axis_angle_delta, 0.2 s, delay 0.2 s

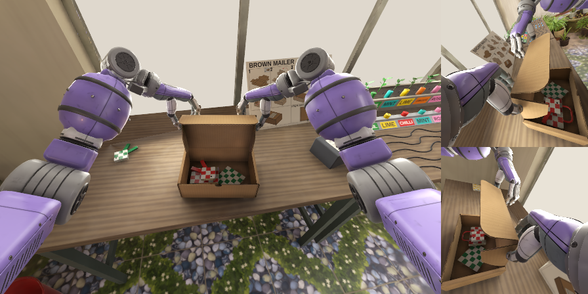R 601 -94 199, -12 19 -97, 55 83 9, 37, tips 13 19 124, 21 71 125, 4 71 125, -12 72 122. L 604 95 200, -12 -19 -98, -55 83 -9, 37, tips 13 -19 125, 21 -71 125, 4 -71 125, -13 -72 122. Base. Head -1 45. Camera 163 -1 531, 71 -1 -71, -1 -100 0

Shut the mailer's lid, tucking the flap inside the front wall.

right position: -2.5 0.1 -0.7; rotation: 0.01 1.00 0.00 0.5; gripper: 2.0; thumb: 0.5 0.7 -0.1; index: 0.0 0.0 0.0; middle: 0.0 0.0 0.0; ring: 0.0 0.0 0.0
left position: -2.5 -0.1 -0.8; rotation: 0.19 0.89 -0.42 0.7; gripper: 2.1; thumb: 0.4 -0.6 0.0; index: 0.0 0.0 0.0; middle: 0.0 0.0 0.0; ring: 0.0 0.0 -0.1
